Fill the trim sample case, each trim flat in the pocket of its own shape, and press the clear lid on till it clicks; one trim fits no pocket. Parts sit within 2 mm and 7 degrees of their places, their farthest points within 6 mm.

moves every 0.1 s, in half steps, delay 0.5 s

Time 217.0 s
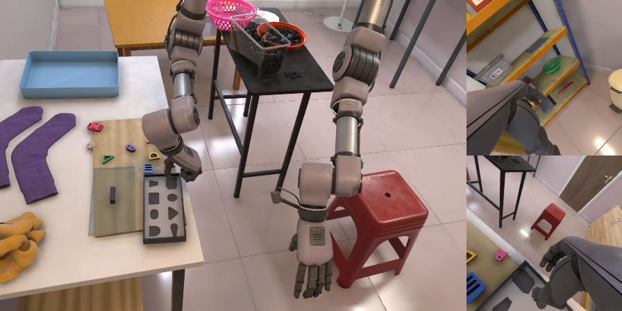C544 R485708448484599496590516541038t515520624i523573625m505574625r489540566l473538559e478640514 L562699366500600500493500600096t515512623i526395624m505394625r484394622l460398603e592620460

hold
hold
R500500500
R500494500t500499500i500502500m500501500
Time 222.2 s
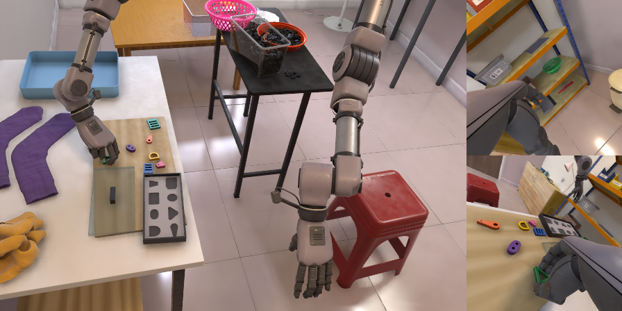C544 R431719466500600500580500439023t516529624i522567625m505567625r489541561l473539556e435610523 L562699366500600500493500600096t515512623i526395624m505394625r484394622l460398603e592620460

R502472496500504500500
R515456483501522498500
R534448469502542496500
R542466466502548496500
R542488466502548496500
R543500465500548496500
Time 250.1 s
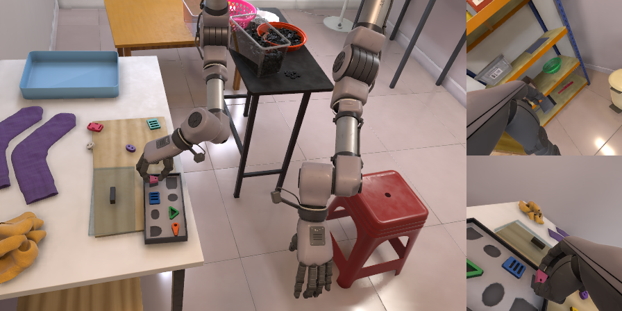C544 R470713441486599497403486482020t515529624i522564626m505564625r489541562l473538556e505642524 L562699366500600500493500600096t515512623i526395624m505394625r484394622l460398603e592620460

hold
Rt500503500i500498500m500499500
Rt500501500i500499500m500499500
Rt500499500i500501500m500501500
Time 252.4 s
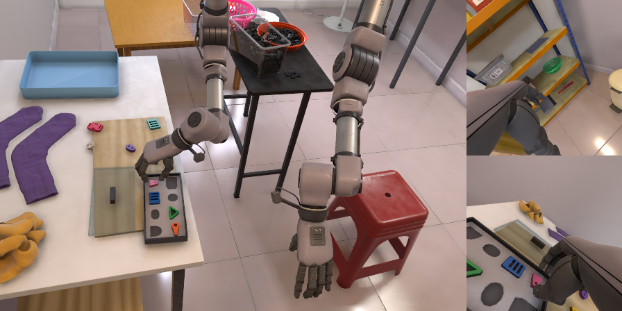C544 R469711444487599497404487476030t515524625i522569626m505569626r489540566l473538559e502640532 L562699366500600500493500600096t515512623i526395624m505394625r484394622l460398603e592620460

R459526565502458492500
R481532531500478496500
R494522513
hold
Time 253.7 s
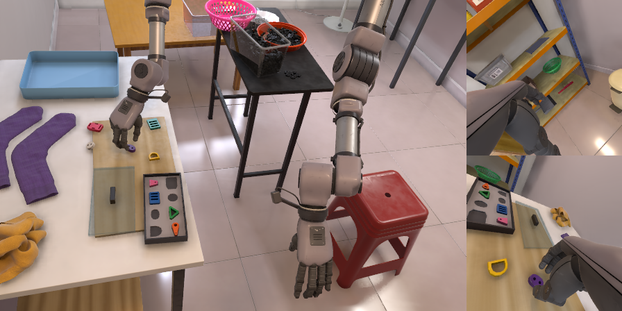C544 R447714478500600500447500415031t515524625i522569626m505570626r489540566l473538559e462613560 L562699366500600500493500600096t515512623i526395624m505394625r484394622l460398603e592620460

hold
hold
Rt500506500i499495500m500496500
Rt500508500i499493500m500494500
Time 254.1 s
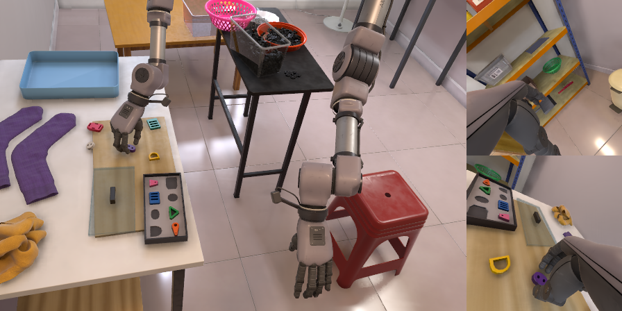C544 R447718478500600500447500415031t515524625i522569626m505570626r489540566l473538559e464616558 L562699366500600500493500600096t515512623i526395624m505394625r484394622l460398603e592620460

Ri499493500
Rt500506499i499493499m500494499
Rt500501499i500497499m500494499
Rt501504499i500497499m500499499
Rt501506498i500497499m500499499r500500498l500500499
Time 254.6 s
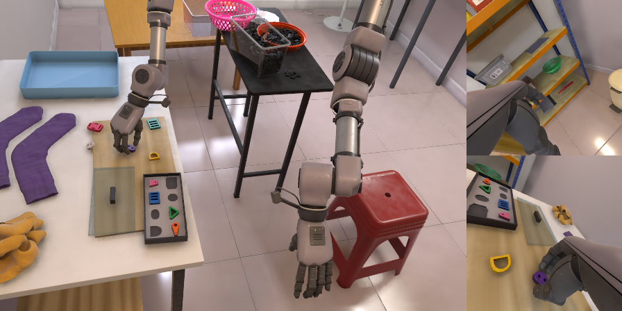C544 R447718478500600500447500415023t515528625i522566626m505566626r489540566l473538559e464616558 L562699366500600500493500600096t515512623i526395624m505394625r484394622l460398603e592620460

Rr500500497l500500498
Rl500500497
Rt500505499r500501498
hold
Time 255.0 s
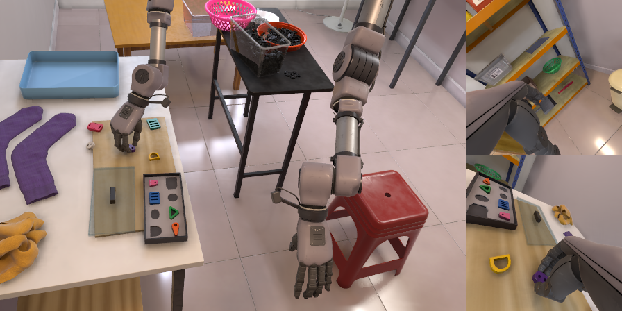C544 R447718478500600500447500415018t515529625i522562625m505562625r489540566l473538559e464616558 L562699366500600500493500600096t515512623i526395624m505394625r484394622l460398603e592620460

hold
R500486500
R503470495500502500500
R512456470500512500500
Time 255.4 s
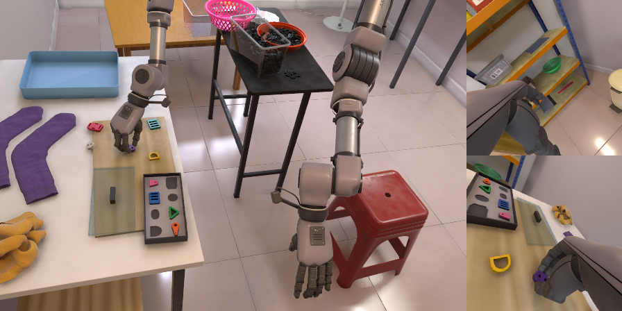C544 R447718478500600500447500415017t515530624i522562626m505563625r489540563l473538557e464616558 L562699366500600500493500600096t515512623i526395624m505394625r484394622l460398603e592620460

R525452441501522503500
R539470410500534504500
R548490390498544504500
R555500380498548504500
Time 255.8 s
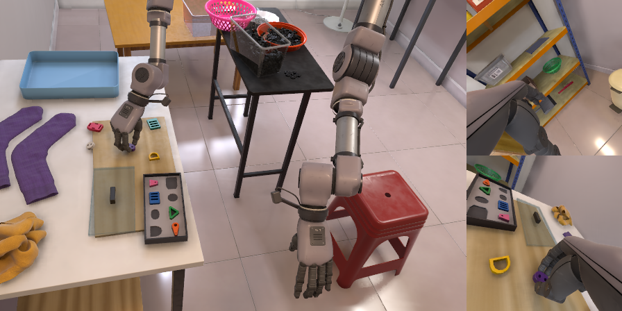C544 R447715477500600500446500416017t514530624i522562626m505563625r489541562l473538556e463614559 L562699366500600500493500600096t515512623i526395624m505394625r484394622l460398603e592620460

R553500379498548504500
R553498379498548504500
R553500381498546504500
R553502379498546504500
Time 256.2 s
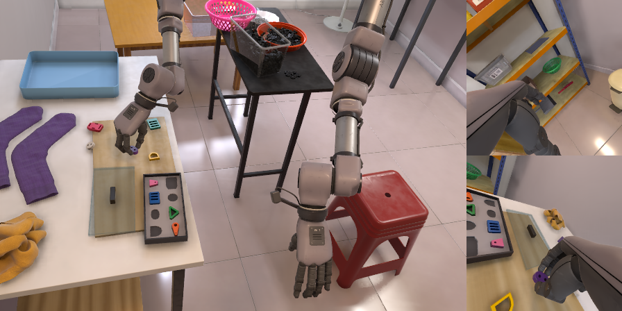C544 R454709460498600499427498431017t514530624i522562626m505563625r489541562l473538556e476627551 L562699366500600500493500600096t515512623i526395624m505394625r484394622l460398603e592620461

R547504388498544504500
R534512417497532503500
R521522450497518503500
R508520482499508502500
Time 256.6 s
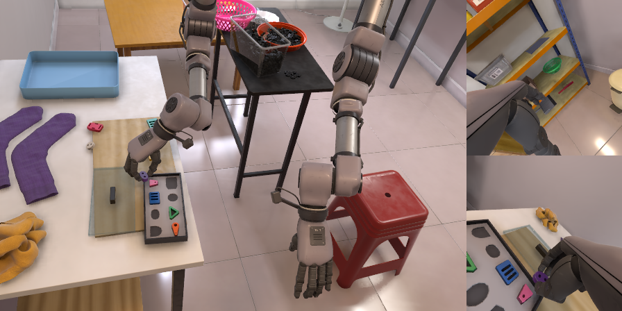C544 R466709433496600499408496462017t514530624i522562626m505563625r489541562l473538556e498642522 L562699366500600500493500600096t515512623i526395624m505394625r484394622l460398603e592620461

R503506495
hold
hold
R500506500
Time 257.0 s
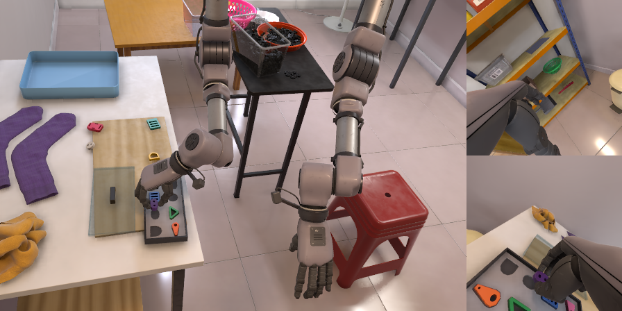C544 R474712415493600499401493486017t514530624i522562626m505563625r489541562l473538556e507643497 L562699366500600500493500600096t515512623i526395624m505394625r484394622l460398603e592620460

R500512500500502500500
R500514500
R500514500t502505499r500500499l500501499
R499510502
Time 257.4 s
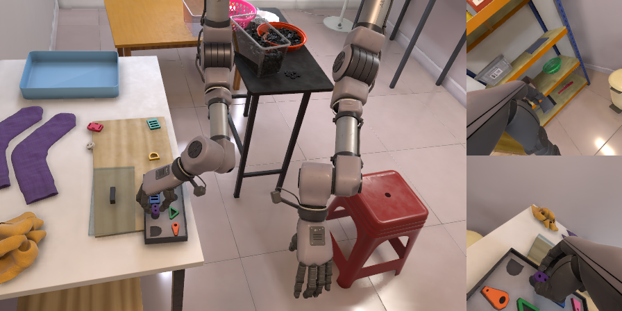C544 R474713414493600499401493487017t514530624i522562626m505563625r489541562l473538556e507642496 L562699366500600500493500600096t515512623i526395624m505394625r484394622l460398603e592620460

hold
R500500500
hold
Rt500504500m500499500
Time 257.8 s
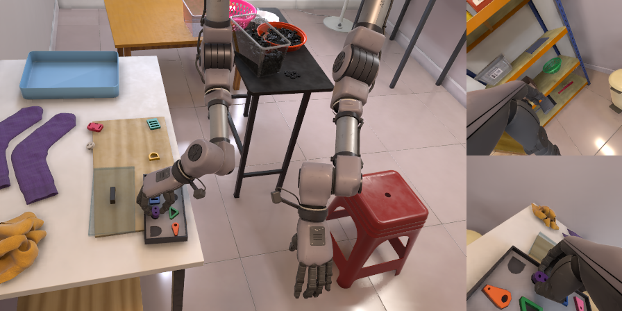C544 R474716414493600499401493488017t515530624i522562626m505563625r489541562l473538556e507642495 L562699366500600500493500600096t515512623i526395624m505394625r484394622l460398603e592620460

Rt500501500i500499500
Rt500499500i500501500m500501500
hold
Rt500499500i500501500m500502500
Rt500499500i500501500
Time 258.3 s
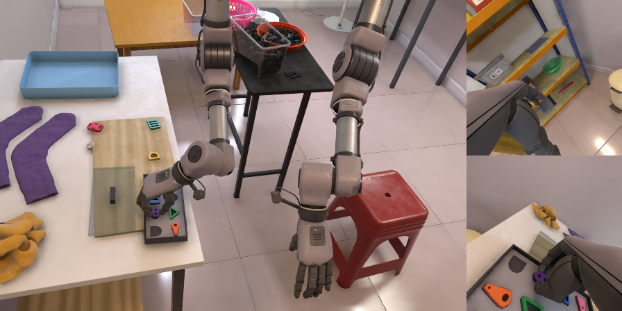C544 R474716414493600499401493488017t515530625i522562626m505563625r489541561l473539555e507642495 L562699366500600500493500600096t515512623i526395624m505394625r484394622l460398603e592620460

Ri500501500
Rt500499500
hold
hold
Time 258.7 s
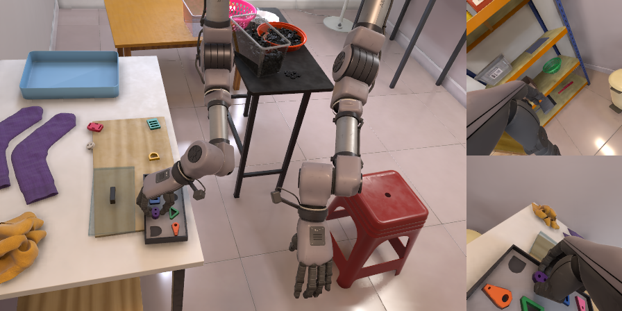C544 R474716414493600499401493488020t515529625i522563626m505564625r489541561l473539555e507642495 L562699366500600500493500600096t515512623i526395624m505394625r484394622l460398603e592620460

R499488502t500497500i500502500m500502500
R495474506t500494500i501507500m500506500r500500502l500500501
R479468528501502498500t500491500i501510500m500509500r500499503l500499503
R460470554501506498500t500490500i501511500m500511500r500499504
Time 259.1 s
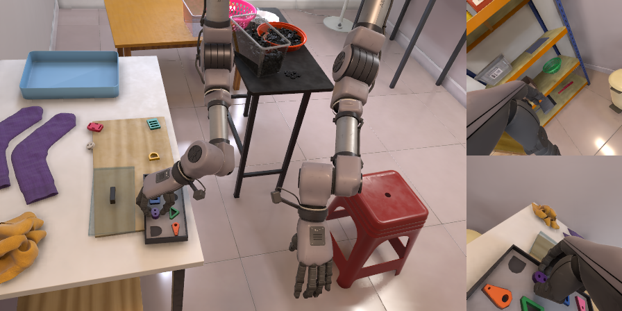C544 R474716414493600499401493488021t515528625i522564626m505565625r489541561l473539555e507642495 L562699366500600500493500600096t515512623i526395624m505394625r484394622l460398603e592620460

R443482581501508498500t500489500i501511500m500511500l500499503
R434494595499510497500i501508500m500508500
R431500598499510497500
R430500595501510498500
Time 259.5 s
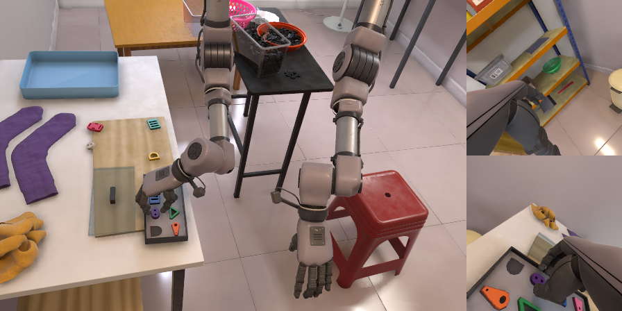C544 R473711416493600499401493489032t515523625i523570626m505570625r489541563l473538556e506643499 L562699366500600500493500600096t515512623i526395624m505394625r484394622l460398603e592620460

R428500599501512498500
R430500600501512498500
R431500598501510498500
R431500596501510498500
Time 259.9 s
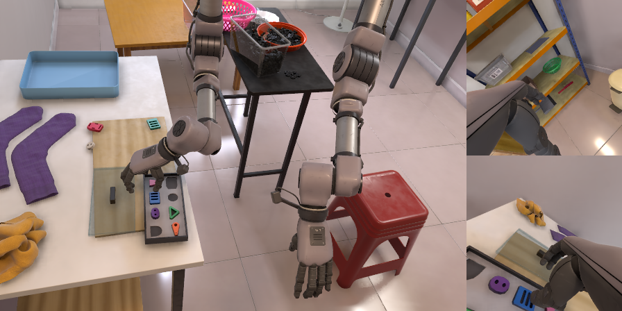C544 R461709433495600499400495495053t515513625i524581626m505581625r489540566l473537559e495643517 L562699366500600500493500600096t515512623i526395624m505394625r484394622l460398603e592620460

R430500595501510498500
R428500599501510498500
R430500600501510498500
R431500598501510498500
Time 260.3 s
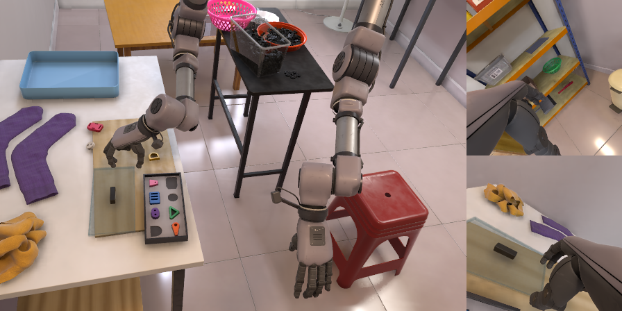C544 R443709458497600500400497504055t515512625i524582626m505582625r489540566l473537559e478635535 L562699366500600500493500600096t515512623i526395624m505394625r484394622l460398603e592620460

R431504596501510498500
R437508590501510498500
R455522563
R477532531500504500500
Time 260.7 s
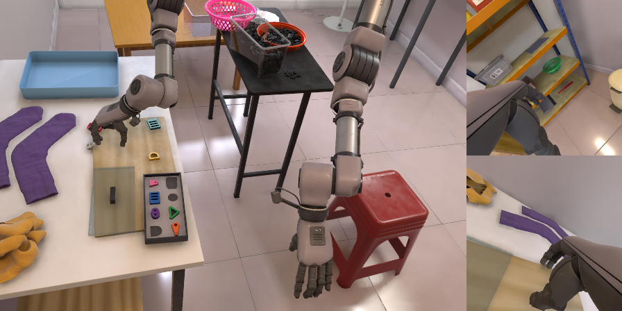C544 R430709477498600500401498510055t515512625i524582626m505582625r489540566l473537559e461621549 L562699366500600500493500600096t515512623i526395624m505394625r484394622l460398603e592620460

R495524511
R499508502500500500500
hold
hold
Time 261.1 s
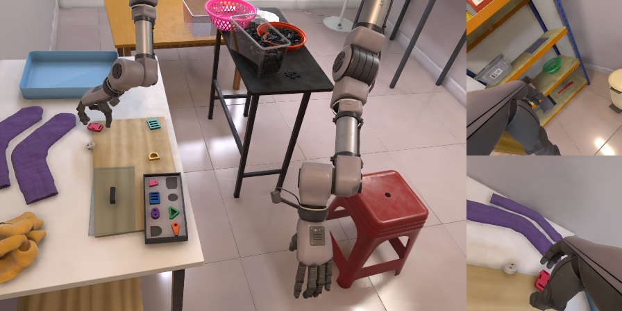C544 R415710497500600500402500518055t515512625i524582626m505582625r489540566l473537559e450609554 L562699366500600500493500600096t515512623i526395624m505394625r484394622l460398603e592620460

R502508501
R500516500
R500522500
R501520498
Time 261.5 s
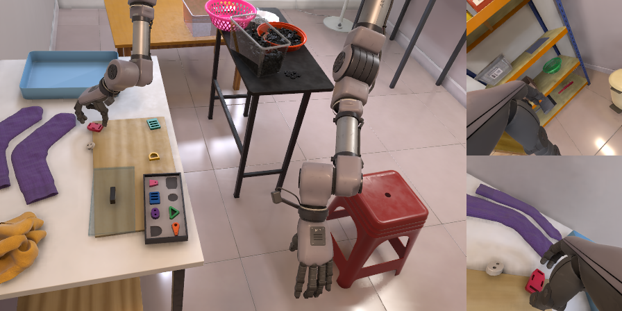C544 R414714500500600500402500519055t515512625i524582626m505582625r489540566l473537559e452610554 L562699366500600500493500600096t515512623i526395624m505394625r484394622l460398603e592620460

R500512500
hold
R500500500
hold
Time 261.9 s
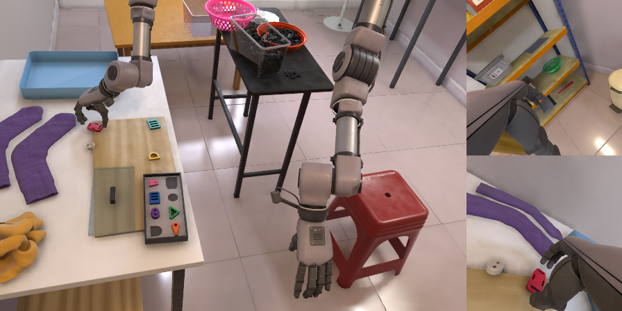C544 R414717500500600500402500519055t515512625i524582626m505582625r489540566l473537559e454613553 L562699366500600500493500600096t515512623i526395624m505394625r484394622l460398603e592620460

Rt500504500i500498500m500498500
Rt500507500i500495500m500495500
Rm500495500
Rt500505500i499495500m500495500
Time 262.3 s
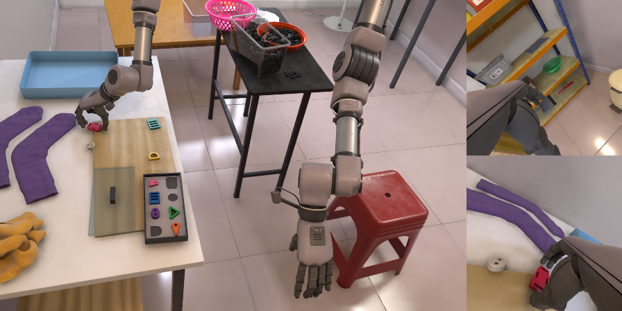C544 R414719500500600500402500519055t515512625i524582626m505582625r489540566l473537559e455614552 L562699366500600500493500600096t515512623i526395624m505394625r484394622l460398603e592620460

Rt500504500i499494500m500495500
Rt500500499i500497500m500495500
Rt500504499i500498499m500499499l500500499
Rr500500498l500500498
Rt501507499i500498499m500500499r500500497
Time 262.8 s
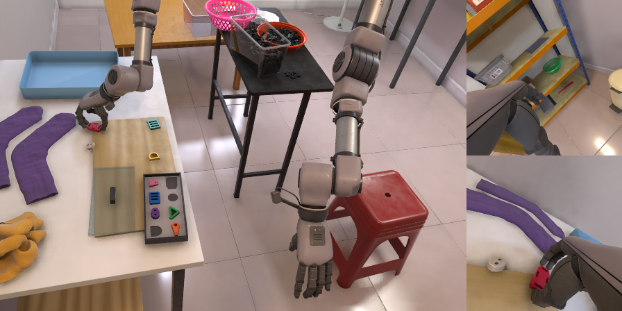C544 R414719500500600500402500519044t515518625i523577626m505577625r489540566l473537559e455614552 L562699366500600500493500600096t515512623i526395624m505394625r484394622l460398603e592620460

Ri500498500l500500498
hold
hold
R500486500t500504500i500497500m500498500r500501499l500501499
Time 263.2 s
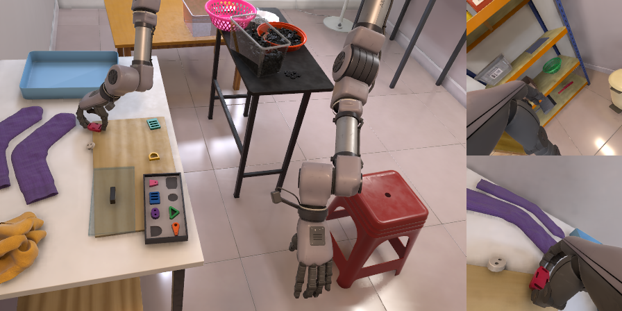C544 R414719500500600500402500519043t515517624i523575625m505575625r489540566l473537559e455614552 L562699366500600500493500600096t515512623i526395624m505394625r484394622l460398603e592620460

R503472499500498500500
R515458487502486501500
R536450470503470499500
R564466448503450499500
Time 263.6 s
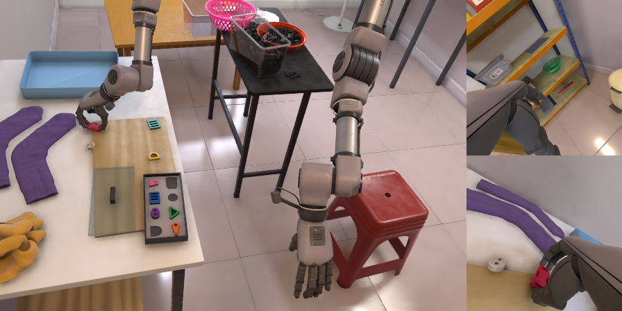C544 R414719500500600500402500519042t515519624i523576625m505576625r489540563l473537557e455614552 L562699366500600500493500600096t515512623i526395624m505394625r484394622l460398603e592620460

R584488433504436500500
R594500425505428498500
R595500423505424498500
R592500424506424496500
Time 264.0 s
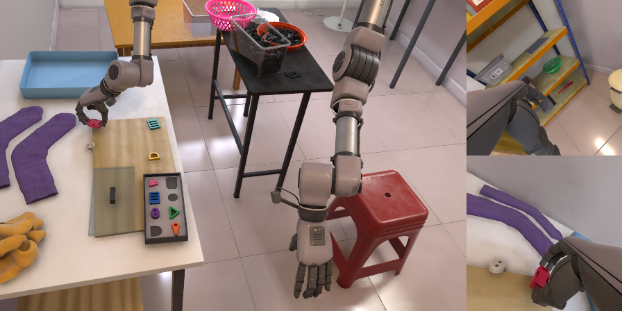C544 R418710496500600501400500507042t515518625i523576626m505576625r489541562l473538556e451608556 L562699366500600500493500600096t515512623i526395624m505394625r484394622l460398603e592620460

R592502424504426495500
R594500420504424495500
R592500424505426494500
R595500423506426492500
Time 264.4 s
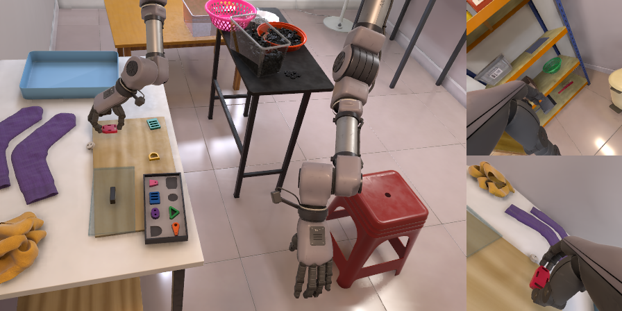C544 R437709481499600505411501455042t515518625i523576626m505576625r489541562l473538556e462615558 L562699366500600500493500600096t515512623i526395624m505394625r484394622l460398603e592620460

R595502423506426492500
R592502424506428492500
R588504428507432490500
R565512446504448491500
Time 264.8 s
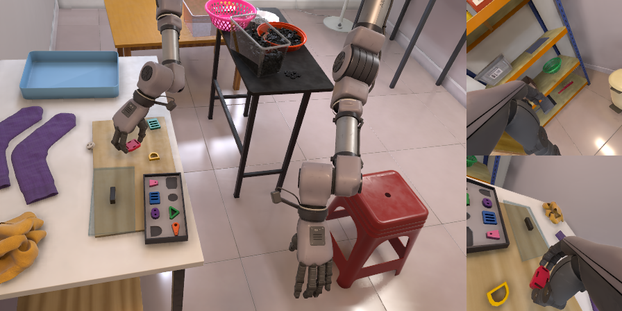C544 R455709466498600509442506419042t515518625i523576626m505576625r489541562l473538556e473623555 L562699366500600500493500600096t515512623i526395624m505394625r484394622l460398603e592620460

R539520467503468495500
R519516487502486496500
hold
hold
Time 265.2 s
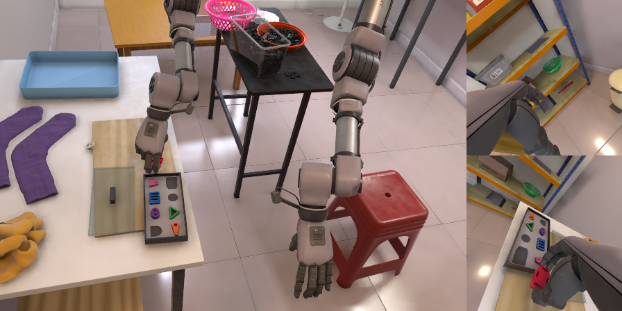C544 R475709450497599512494512401042t515518625i523576626m505576625r489541562l473538556e482633543 L562699366500600500493500600096t515512623i526395624m505394625r484394622l460398603e592620461

hold
R500506500
R498512499500502500500
R497514501
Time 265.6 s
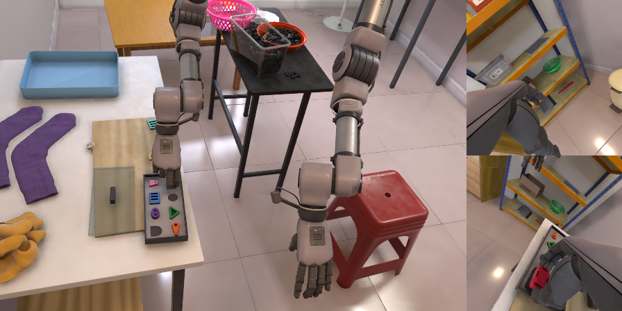C544 R483712444497599513515514402042t515518625i523576626m505576625r489541562l473538556e485636538 L562699366500600500493500600096t515512623i526395624m505394625r484394622l460398603e592620461

R499512502
R500508500
hold
hold
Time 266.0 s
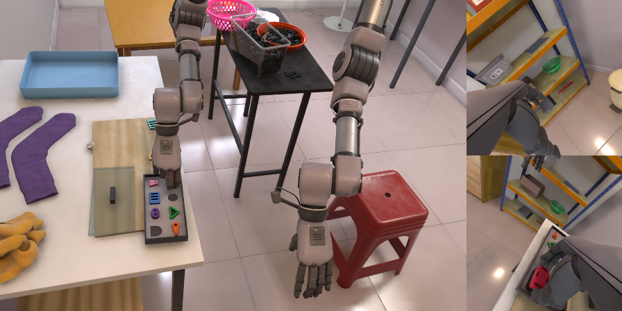C544 R483713444498599513515513402042t515518625i523576626m505576625r489541562l473538556e485636537 L562699366500600500493500600096t515512623i526395624m505394625r484394622l460398603e592620460

hold
Rt500502500i500499500m500499500
Rt500501500i500499500m500499500
Rt500499500i500501500m500501500
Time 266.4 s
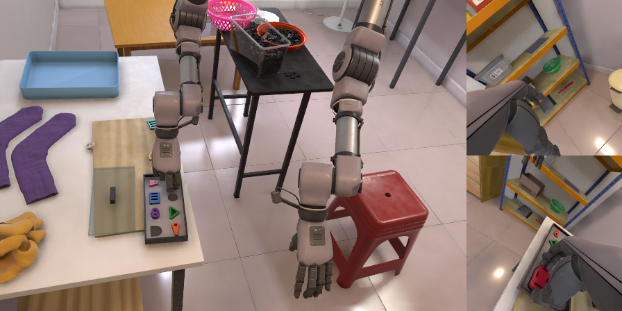C544 R482715444498599513514513402042t515518625i523576626m505576625r489541562l473538556e485637537 L562699366500600500493500600096t515512623i526395624m505394625r484394622l460398603e592620460

hold
Rt500499500i500502500m500502500
Rt500499500i500502500m500502500
Rt500498500
Rt500499500m500499500r500499502l500500502
Rm500499500r500499503l500499503
Rr500499503
Ri500499500r500500502
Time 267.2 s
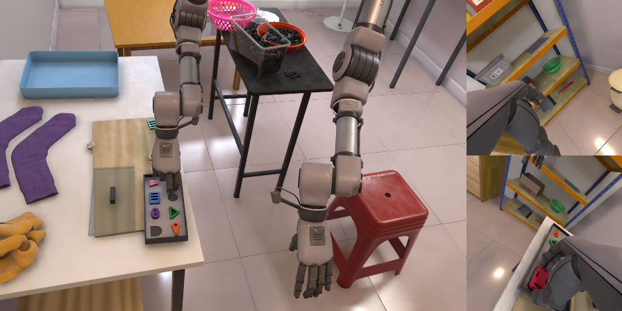C544 R482715444498599513514513402046t515517625i523578626m505578625r489541562l473538556e485637537 L562699366500600500493500600096t515512623i526395624m505394625r484394622l460398603e592620460

Rl500500501
Rr500500501
R500494500
R500484500
R491476514498498499500
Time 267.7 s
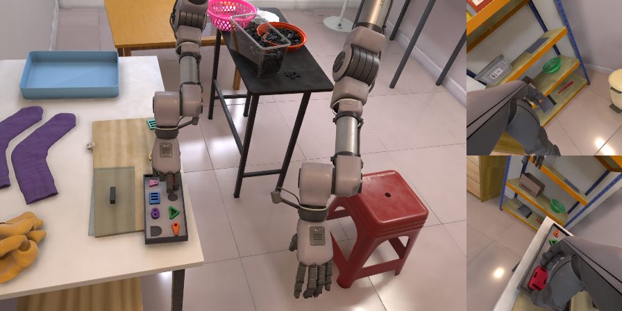C544 R482715444498599513514513402047t515516625i523578626m505578625r489540565l473538559e485637537 L562699366500600500493500600096t515512623i526395624m505394625r484394622l460398603e592620460

R477472536495492497500
R462476564493488497500
R450488585490484498500
R446500594488482497500
R444510593486480496500
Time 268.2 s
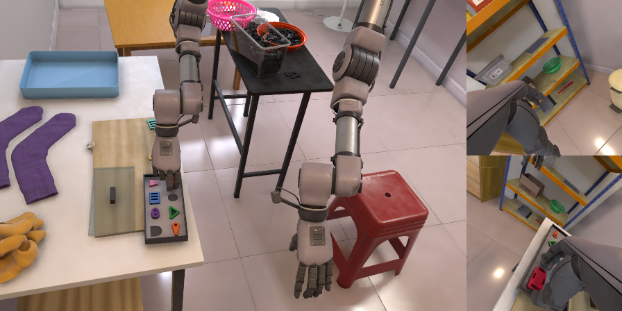C544 R481711446498599512516512402047t515516625i523578626m505578625r489540566l473538559e483635539 L562699366500600500493500600096t515512623i526395624m505394625r484394622l460398603e592620460

R457520570490486498500
R474532543495492497500
R493530515
R499514502
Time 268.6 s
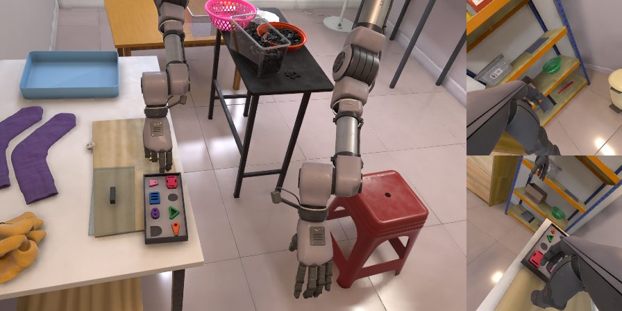C544 R470709464499600504528504404047t515516625i523578626m505578625r489540566l473538559e465621553 L562699366500600500493500600096t515512623i526395624m505394625r484394622l460398603e592620460

hold
hold
R500508500t500504500i500496500m500496500
R500518500t501504499i500497499m500498499
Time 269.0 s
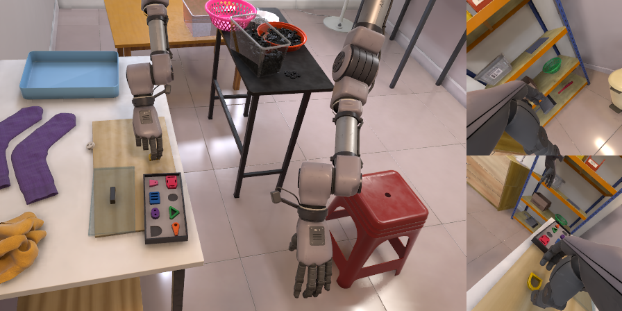C544 R466714471500600500533500406047t515516625i523578626m505578625r489540566l473538559e458614556 L562699366500600500493500600096t515512623i526395624m505394625r484394622l460398603e592620460

R502522501t501505499m500498499r500500498l500500498
R502520501t500502500i500498500m500498500r500500501l500500501
R500510500t500502500i500498500r500500499l500500499
Rm500499500r500500499l500500499
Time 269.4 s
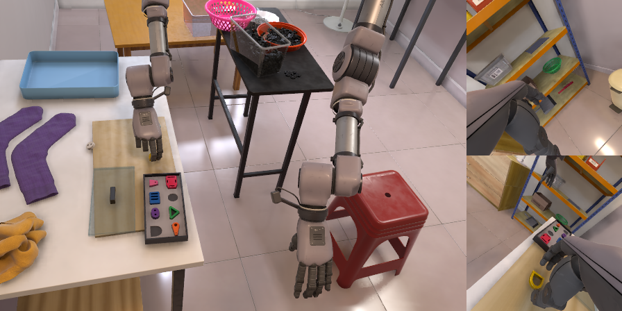C544 R466716472500600500533500406043t515517625i523576626m505576625r489540566l473538559e459615555 L562699366500600500493500600096t515512623i526395624m505394625r484394622l460398603e592620460

Rt500499500i500499500r500500501l500500501
Rt500499500i500501500r500500501l500500501
Rt500500501i500499500m500499500
Rt500504500i500496500m500496500
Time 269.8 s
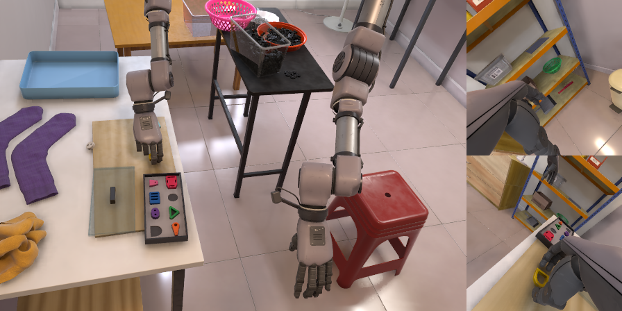C544 R466719472500600500533500406038t515521624i523573625m505574625r489540566l473538559e461617554 L562699366500600500493500600096t515512623i526395624m505394625r484394622l460398603e592620460

R500502500m500496501
Rt500505500i500496500m500496501
Rt500504500i500496500m500496500
Rt500504500i500496500m500495500
Rt500505500i500496500m500495500
Rt500501500i500498500m500495500
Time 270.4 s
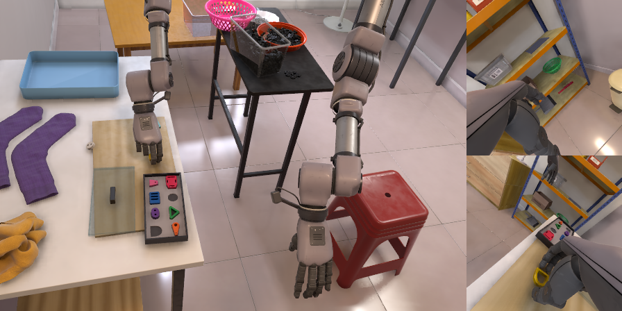C544 R466719472500600500533500406032t515523624i523570625m505571625r489540566l473538559e461617554 L562699366500600500493500600096t515512623i526395624m505394625r484394622l460398603e592620460

Rt500504499m500499499
Rt500505499r500500498l500500498
Rr500500497
Rl500500498
